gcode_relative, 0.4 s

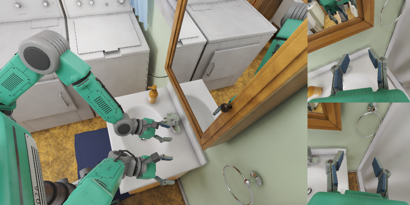R 540 -188 375, 80 -39 -46, -43 -90 1, 72. L 613 -47 357, 82 -37 -44, -42 -91 0, 50. Base. Camera 378 -240 1058, 30 44 -85, 89 -45 8

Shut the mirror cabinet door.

M2
